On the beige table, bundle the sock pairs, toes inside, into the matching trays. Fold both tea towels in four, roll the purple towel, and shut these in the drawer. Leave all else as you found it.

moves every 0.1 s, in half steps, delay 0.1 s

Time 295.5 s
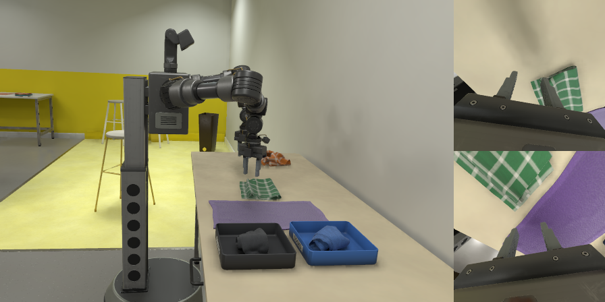C512 R529608626500600500582500443046e515513573 L527609718500600500582500442046e520507770

R507472458498532502500 L505476587502532500500e480466573
R508472456498532502500 L507478591500532500500e476466576
R508474454500532500500 L506478595500532500500
R508474452500532500497 L506480601500532500497
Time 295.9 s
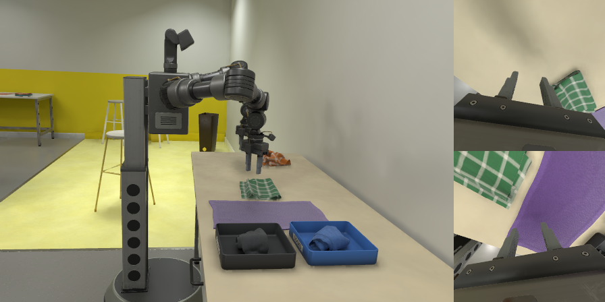C512 R531602618500600500568500426046e509511566 L528605735500600500568500426046e516501784

R508476450500532500500 L506480603500532500500
R508476450498530500500 L506482599500530500500
R505486466500520500500 L505488569502520500500
R501494486500510500500 L502496530
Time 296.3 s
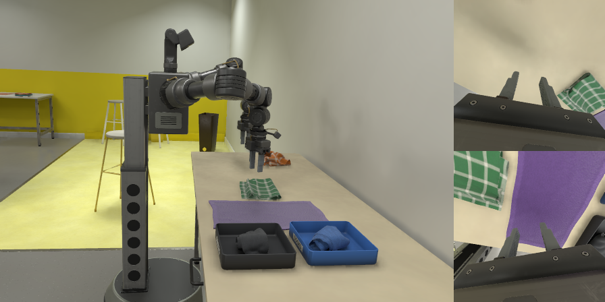C512 R532597609500600500550501414043e501511560 L529601754500600500550499414043e509497802

hold
L502500496500500500500
hold
hold
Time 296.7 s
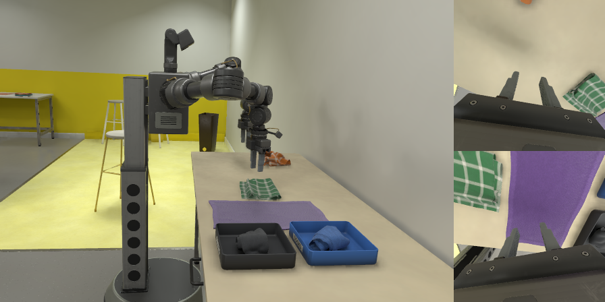C512 R533597607500600501546501411043e500511559 L530600758500600500547500412043e508497804

L498500502
hold
hold
hold
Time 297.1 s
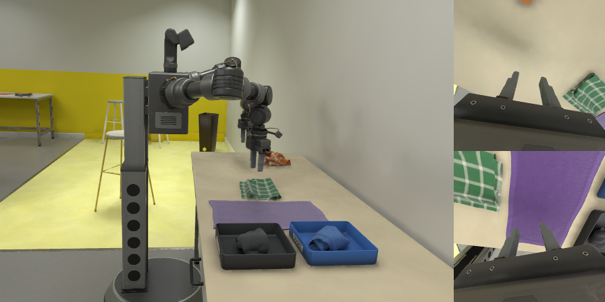C512 R533596607500600500546500411043e500511559 L530600758500600500547500412043e508497805

hold
hold
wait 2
L519504514500496496500
L540510525501494490500
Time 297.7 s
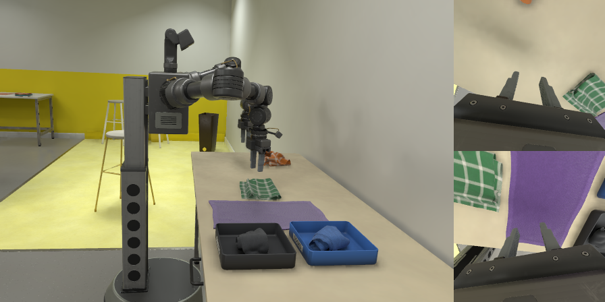C512 R533597607500600500547501411043e500511559 L530600758500600500547500412043e508497805

L555514535501490486500e495506516
L555514535499490486500e495512518
Re500492502 L557512535499490484500e494522526
L555512535499490484500e496534528
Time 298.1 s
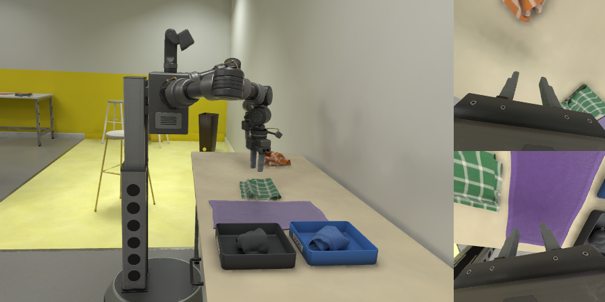C512 R533597607500600500547501411043e500511559 L539603763508600500551496414043e507499807

L555512535501490484500e498532522
L553514534501490486500
L556512533501492486500
L556512533499492486500e497528518
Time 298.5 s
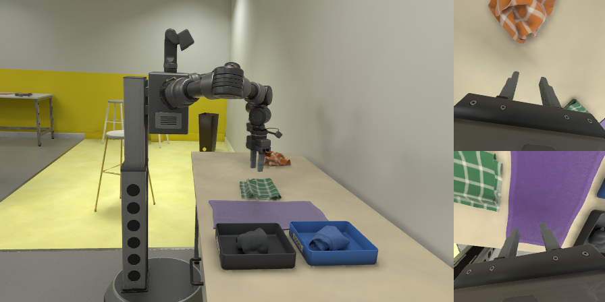C512 R533596607500600500547500411043e500510559 L549605770518598502556491418043e506505811

L555510535499490484500e496536520
L553512534499490484497e497534518
L553512534501490484500
L555512535501490486500
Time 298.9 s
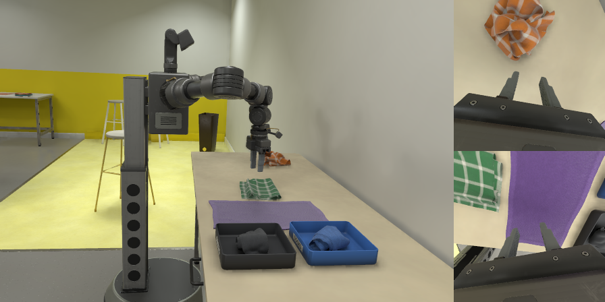C512 R533597607500600500547501411043e500510559 L560607777527596503560485422040e506510815

L555512535501490486500
L552512532499492486500
L532508523
L513502511500498494500
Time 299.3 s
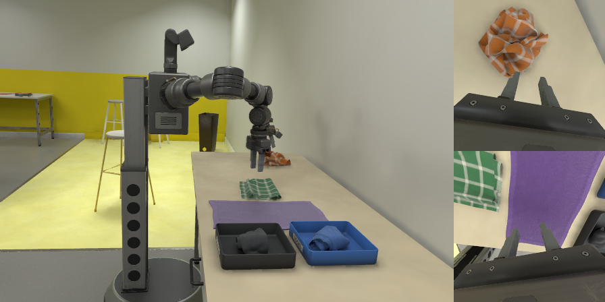C512 R533597607500600501547501411043e500510559 L571610783535593505564480425040e506515815

hold
hold
hold
hold
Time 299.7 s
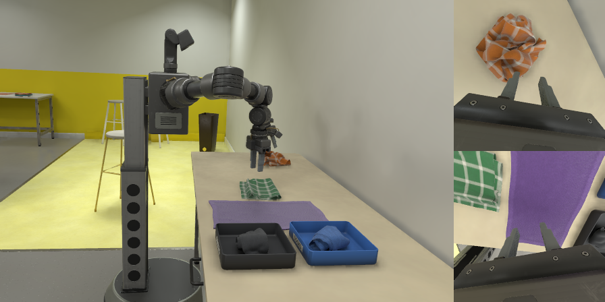C512 R533597607500600500547501411043e500510559 L572610785537593506564479426040e506515816

L489500511502512498500
L478500524504526496500
L469500536504534494500
L469498534504534494500
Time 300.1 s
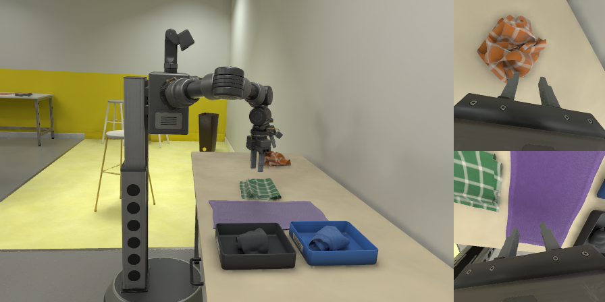C512 R533597607500600501547501411043e500510559 L571610787539592504558479421040e504515819

L471498532506534495500e455510555
L476498530506534495500e454512552
L475500530506534495500
L476500528504534494500
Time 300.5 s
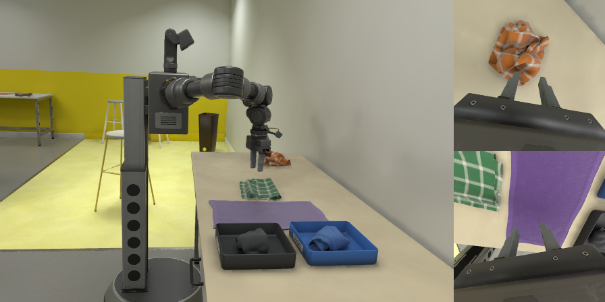C512 R533597607500600501547501411043e500510559 L565610793543590498537481409040e495516830

R500498500 L478500526504534494500e459514541
L480500526504534496500e457522541
L482502527506534495500e457518537
L482502525506534494500
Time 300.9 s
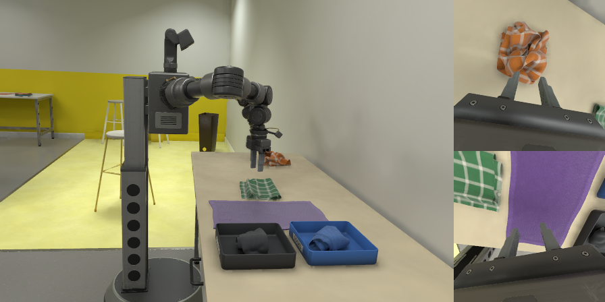C512 R533596607500600501547501411043e500510559 L561610798544589491515483403040e487519838

L484500523506534494500
L486498521506534495500
L488502519506534495500
L490504519504532494500
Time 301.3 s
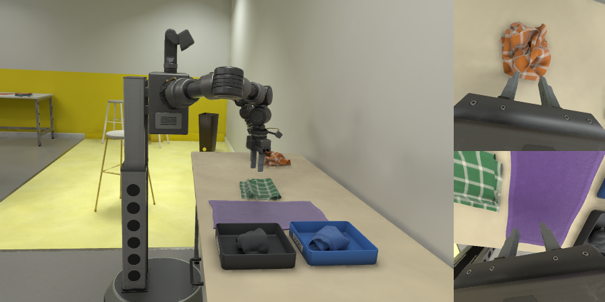C512 R533596607500600501547501411043e500510559 L558610803545588485491488401040e480520843

L493508517504532496500e474520518
L492512519504530496500e477522516
L493516517506532495500e483516511
L493518517506532495500e489506507
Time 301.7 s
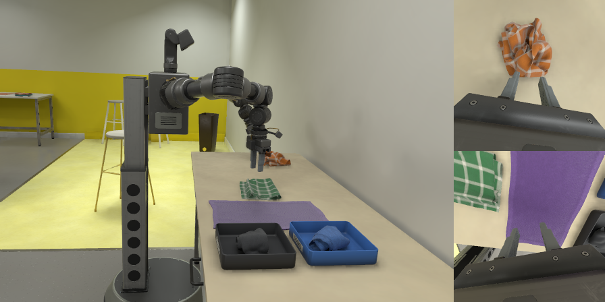C512 R533596607500600501547501411043e500510559 L556612806544587478470491405040e475523846

L493520513506532495500
L493520511504530494500
L493526511504532494500
L495522512504530496500
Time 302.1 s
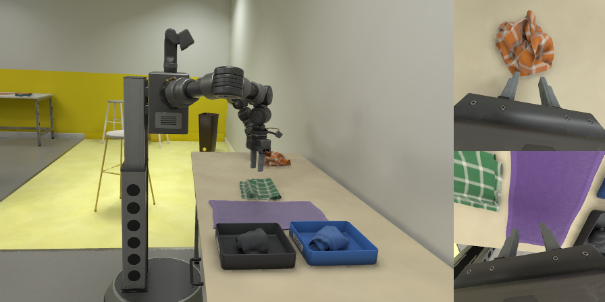C512 R533596607500600501547501411043e500510559 L554616809542587473450497414040e474525847

L497514508504520496500
hold
L500502500
L500500500
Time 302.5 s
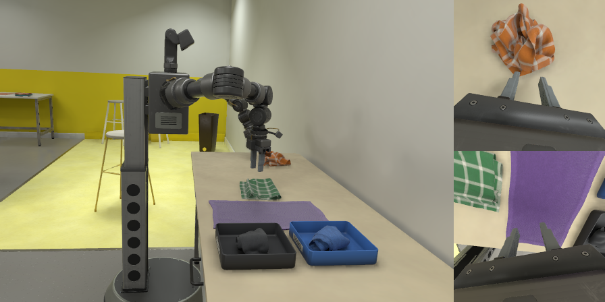C512 R533597607500600500547500411043e500510559 L554619811540586469438500421040e474526847

hold
L506510498
L516526495
L523540492
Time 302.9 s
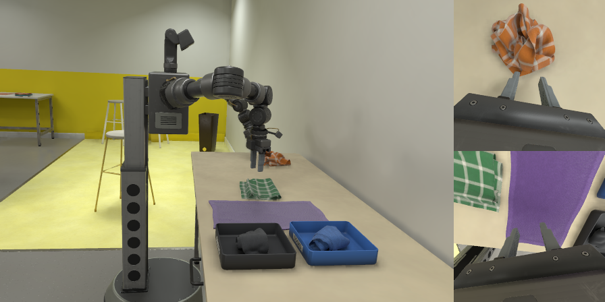C512 R533596607500600500547500411043e500510559 L554619811540586469438500421040e474526847

L525540490
L521536492
L517532491500500500500
L513528491
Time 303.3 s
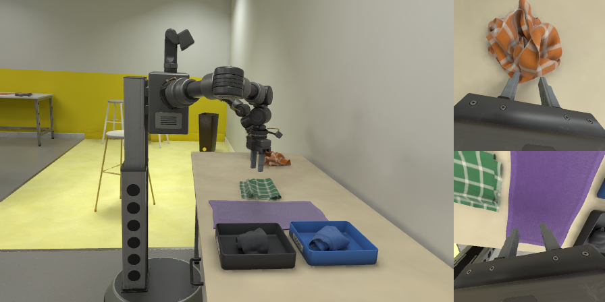C512 R533597607500600500547501411043e500510559 L559627809540586469438500421040e480531843

L511524491
L507516493
hold
hold
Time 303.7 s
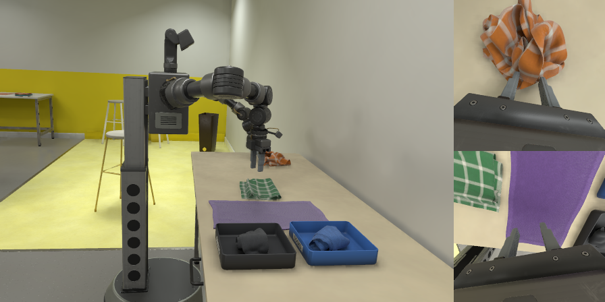C512 R533596607500600500547500411043e500510559 L561632807539587469438500422040e483534841

hold
L500500502500500500490
hold
L500500500
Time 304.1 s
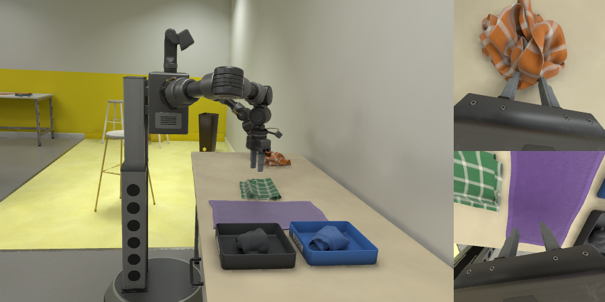C512 R533596607500600500547500411043e500510559 L561632807540586469438500421036e483535841

hold
L500498500500500500490
L500498500500500500490
L500500500500500500503
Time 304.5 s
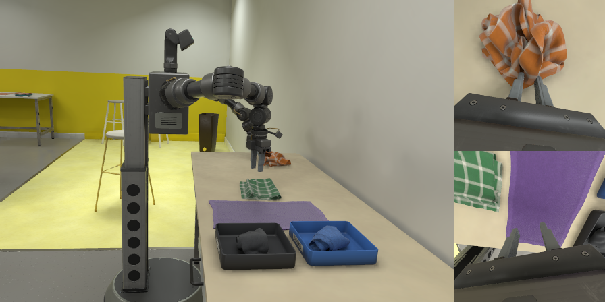C512 R533597607500600500547501411043e500510559 L561632807539587469438500421020e483535840

hold
L500500500500500500492
L500500500500500500490
hold
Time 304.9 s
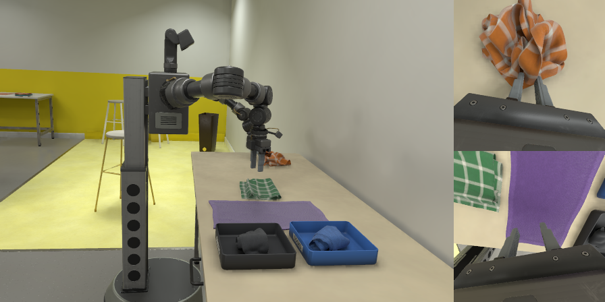C512 R533597607500600500547501411043e500510559 L561632807539587469438500421023e483535840

L500500500
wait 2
L500500500500500500493
L500500500500500500493
L500500500500500500493
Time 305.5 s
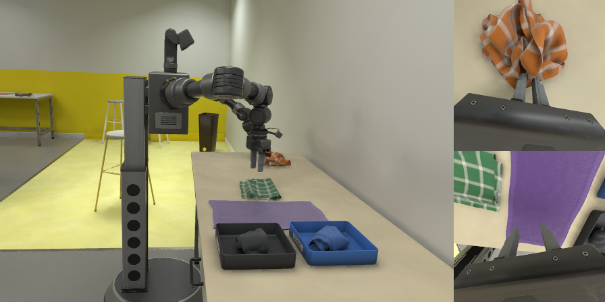C512 R533596607500600500547501411043e500510559 L561632807539587469438500421013e483535840

L500500500500500500495
hold
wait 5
L492484505
L485468511
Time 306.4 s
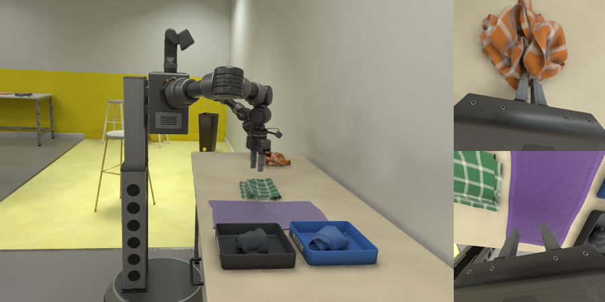C512 R533597607500600500547501411043e500510559 L561632807539587469438500422007e483535840

L483454513
L483452509
L486446503502498504500e485458509
L486444499503496508500
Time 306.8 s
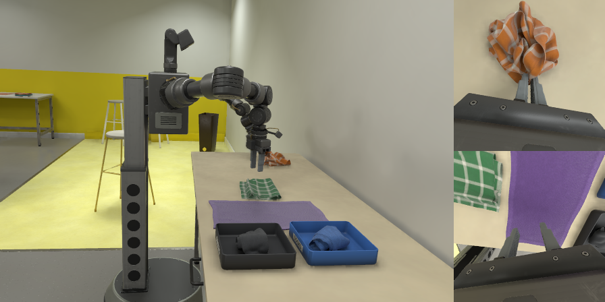C512 R533596607500600500547500411043e500510559 L558623810539587469438500421007e479530844

L488440495505494510500
L489436493505494510500
L491430489503494510500
L491426485503496510500
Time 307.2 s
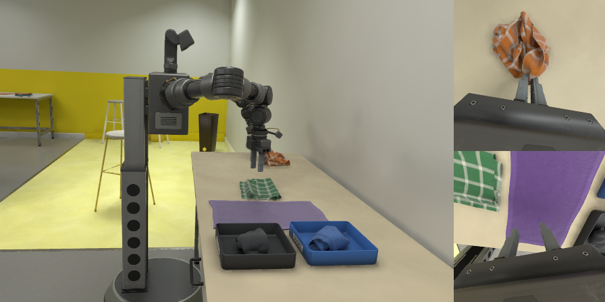C512 R533597607500600500547501411043e500510559 L555611808535590473441499419007e478521844

L491424481505496510500
L494420477505496510500
L496414474505494510500
L498414472503494508500e512438477
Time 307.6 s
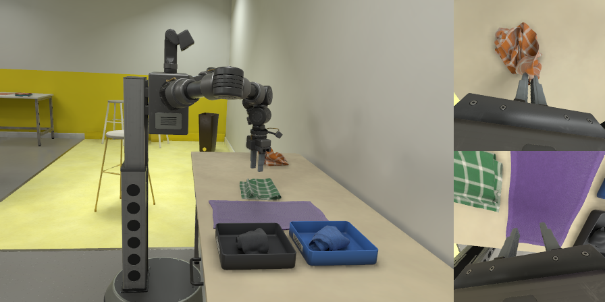C512 R533597607500600500547500411043e500510559 L554596805530593477444497417007e478512843

L498442480504496506500e509456483
hold
L498500500500500502500
hold
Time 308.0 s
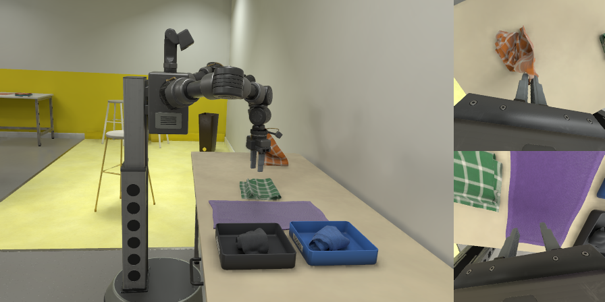C512 R533597607500600501547501411043e500510559 L554586801527594479447497416007e480504840

hold
hold
hold
L498498498
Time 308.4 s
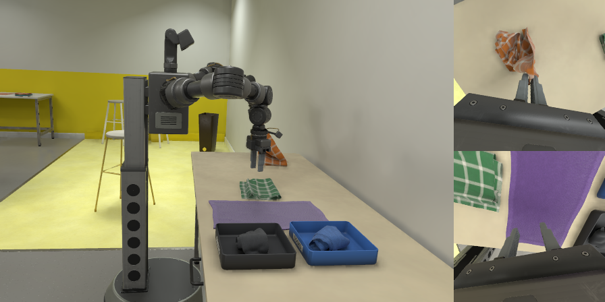C512 R533596607500600500547500411043e500510559 L554587802527594479446496416007e480504840

L500500498
hold
L500500500
hold
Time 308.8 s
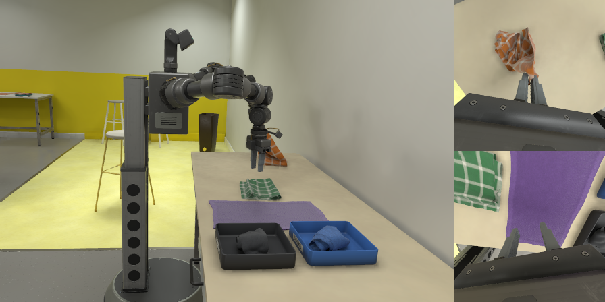C512 R533596607500600500547500411043e500510559 L554587801527594479446496416007e480504840

hold
hold
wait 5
L500462496
L501424492
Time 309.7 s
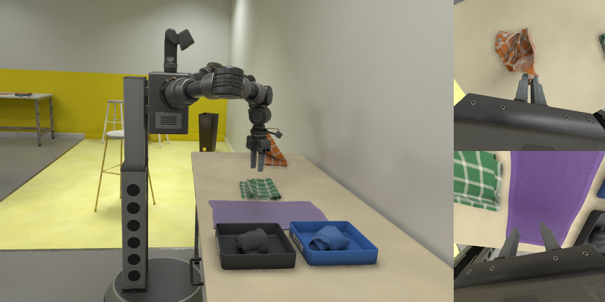C512 R533597607500600500547501411043e500510559 L554586801527594479446496416007e480504840

L501396486
L497400484
L500404480
L502410478e496446476
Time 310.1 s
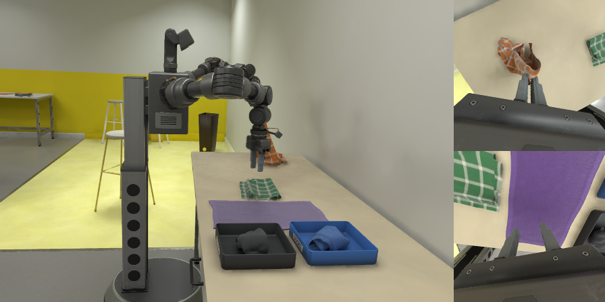C512 R533596607500600501547501411043e500510559 L554568799527594479446497416007e478496838

L500416478e496446474
L500418476
L498422474
L500428470
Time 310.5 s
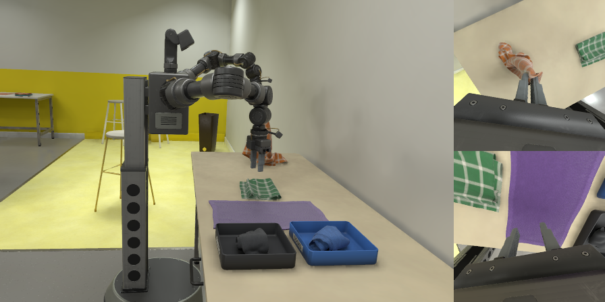C512 R533596607500600500547500411043e500510559 L554551794527594479446496416007e477486833

L498434470498498502500
L497438466494496502500
L495440461492494501500
L491442459494494502500
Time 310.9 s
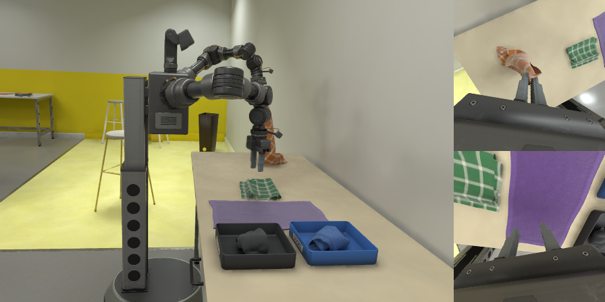C512 R533597607500600500547501411043e500510559 L553538788527593477448494415007e477479829

L488442453494494504500
L486444449492494503500
L484448445492494503500e494468475
L485450443492494501500e486460473
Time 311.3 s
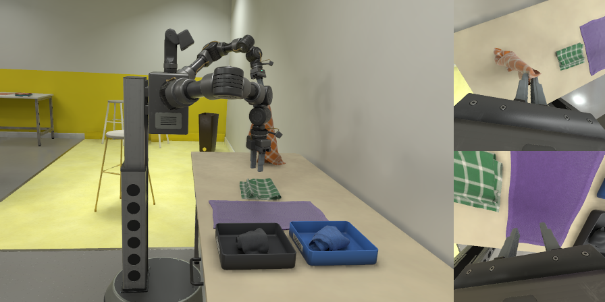C512 R533597607500600500547501411043e500510559 L551527779526593474452489413007e477474824

L481452438494494502500e488460473
L479454436494494502500e494470475
L475458432492496501500e500478478
L477464432492494503500
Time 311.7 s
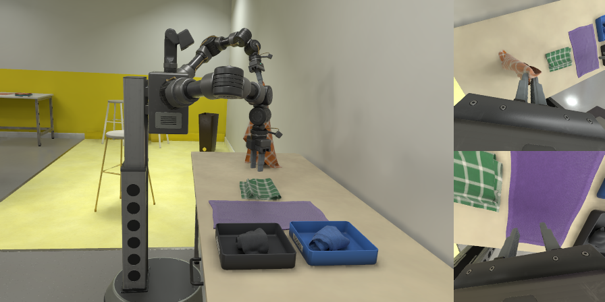C512 R533596607500600500547500411043e500510559 L548518767527592471456485412007e475467819

L476464428492494503500
L478470430494494502500
L484482453496498502500
L492492479
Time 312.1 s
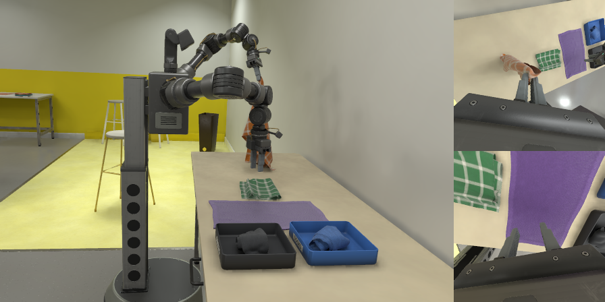C512 R533597607500600500547501411043e500510559 L543512753526591468459480411007e476464815

L498500498498500500500
hold
hold
hold
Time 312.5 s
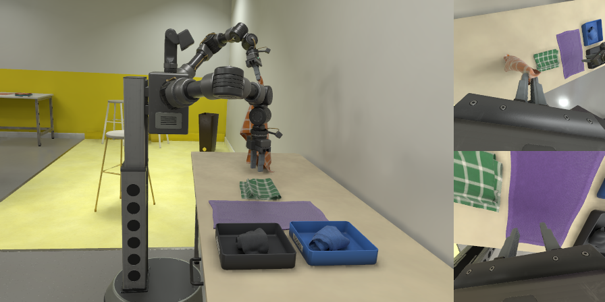C512 R533596607500600500547500411043e500510559 L543512752526591467460479411007e476464814

hold
L500498500
hold
hold
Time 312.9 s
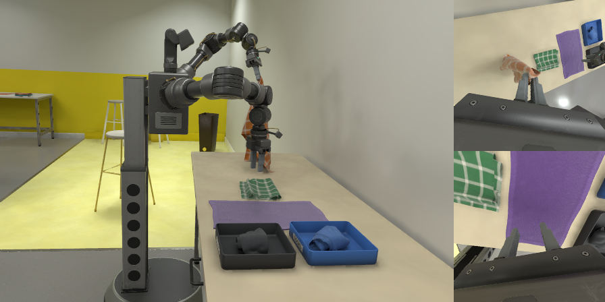C512 R533597607500600501547501411043e500510559 L543511752526591467459479411007e476464814

hold
hold
hold
hold
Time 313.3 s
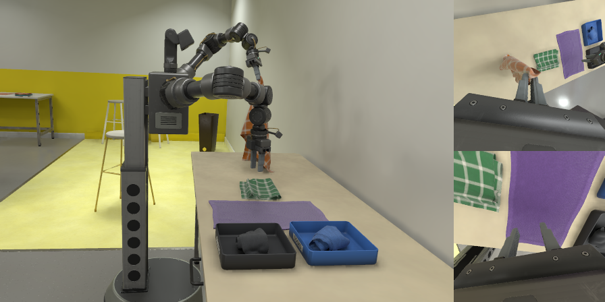C512 R533596607500600500547501411043e500510559 L543511752526591467459479411007e476464814

hold
hold
hold
hold
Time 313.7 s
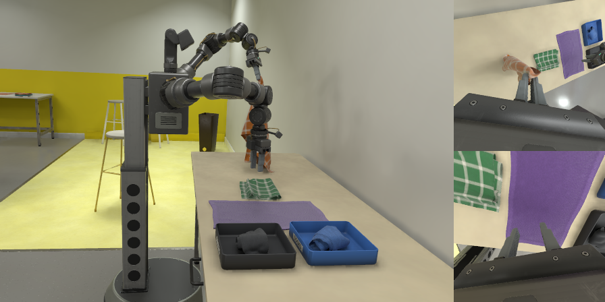C512 R533596607500600500547501411043e500510559 L543511752526591467459479411007e476464814

hold
hold
hold
hold
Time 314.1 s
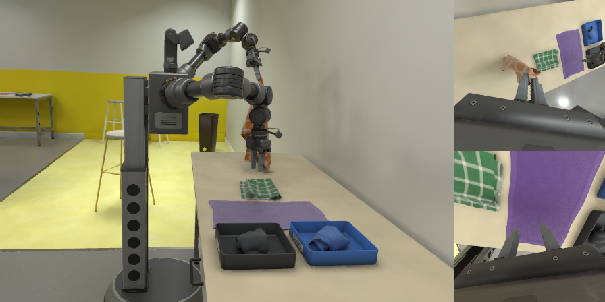C512 R533597607500600500547501411043e500510559 L543511752526591467459479411007e476464814

hold
hold
hold
hold
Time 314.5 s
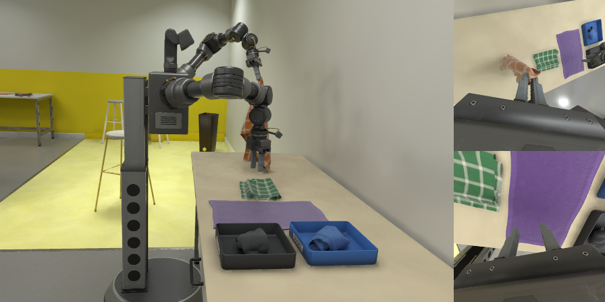C512 R533597607500600500547501411043e500510559 L543511752526591467459479411007e476464814

hold
hold
hold
hold
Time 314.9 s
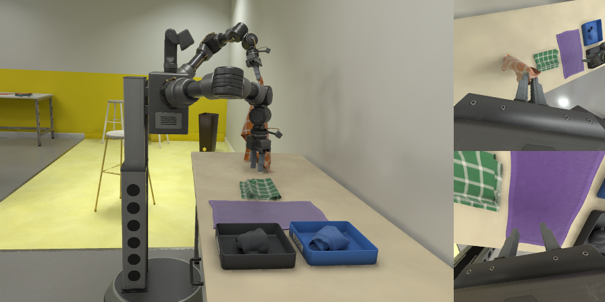C512 R533597607500600500547501411043e500510559 L543511752526591467459479411007e476464814

hold
hold
hold
hold
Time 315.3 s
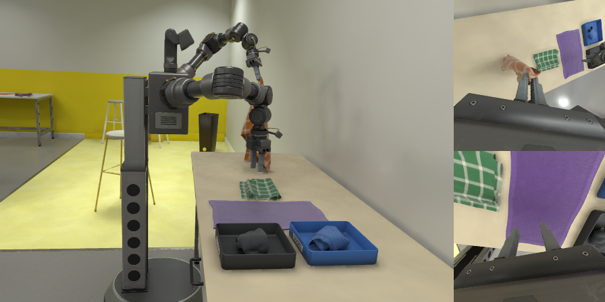C512 R533597607500600500547501411043e500510559 L543511752526591467459479411007e476464814

hold
hold
hold
hold
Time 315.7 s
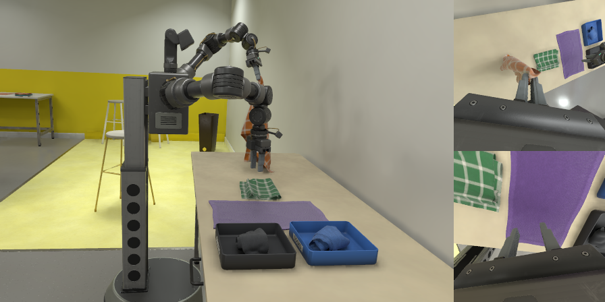C512 R533597607500600500547501411043e500510559 L543511752526591467459479411007e476464814

hold
hold
hold
hold
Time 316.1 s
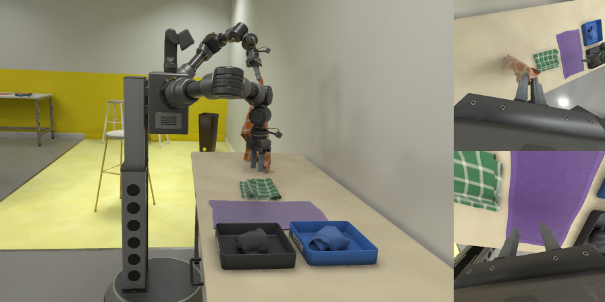C512 R533597607500600500547501411043e500510559 L543511752526591467459479411007e476464814

hold
hold
hold
hold
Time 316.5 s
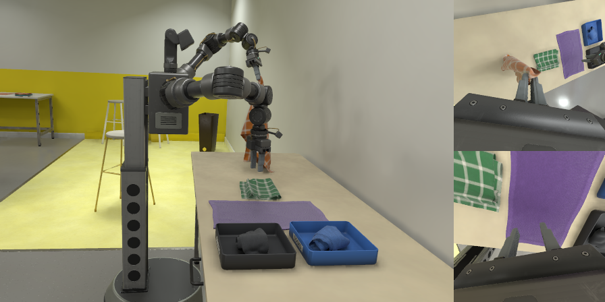C512 R533597607500600500547501411043e500510559 L543511752526591467459479411007e476464814

hold
hold
hold
hold
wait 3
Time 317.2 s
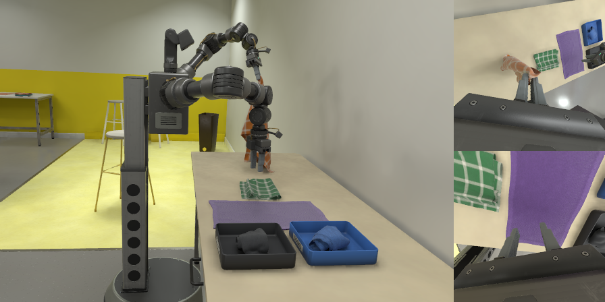C512 R533597607500600500547501411043e500510559 L543511752526591467459479411007e476464814

hold
hold
R502498504500498498500 L500500500500502500500
R504492524508492495500 L500498498500508500500
R508484549519484489500 L498498496500516500500
